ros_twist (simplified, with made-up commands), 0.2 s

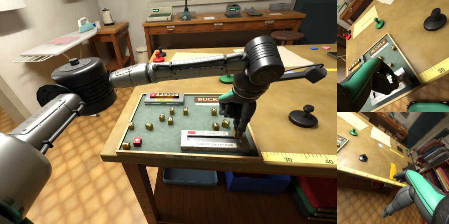R 415 -419 343, 0 0 -100, 100 0 0, 96, tips 15 -12 123, 21 106 124, 4 106 125, -13 107 122, -28 104 102. L 509 21 72, -23 -8 -97, -91 -33 24, 7, tips 15 -32 124, 15 -62 126, 7 -45 63, -10 -43 56, -22 -42 51. Base. Head 26 31. Camera 150 39 398, 68 38 -63, 43 -90 -7

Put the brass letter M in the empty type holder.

right_twist: {linear: {x: 0.000, y: 0.000, z: 0.000}, angular: {x: 0.00, y: 0.00, z: 0.00}}
right_gripper: {position: 0.096}
right_thumb: {thumb_x: 0.000, thumb_y: 0.000, thumb_z: 0.000}
right_index: {index_x: 0.000, index_y: 0.000, index_z: 0.000}
right_middle: {middle_x: 0.000, middle_y: 0.000, middle_z: 0.000}
right_ring: {ring_x: 0.000, ring_y: 0.000, ring_z: 0.000}
right_little: {little_x: 0.000, little_y: 0.000, little_z: 0.000}
left_twist: {linear: {x: 0.007, y: 0.002, z: -0.027}, angular: {x: 0.00, y: -0.10, z: 0.00}}
left_gripper: {position: 0.000}
left_thumb: {thumb_x: 0.000, thumb_y: 0.000, thumb_z: 0.000}
left_index: {index_x: 0.000, index_y: 0.000, index_z: 0.000}
left_middle: {middle_x: 0.000, middle_y: 0.000, middle_z: 0.000}
left_ring: {ring_x: 0.000, ring_y: 0.000, ring_z: 0.000}
left_little: {little_x: 0.000, little_y: 0.000, little_z: 0.000}
cmd_vel: {linear: {x: 0.000, y: 0.000}, angular: {z: 0.00}}
head: {pan: 0.00, tilt: 0.00}
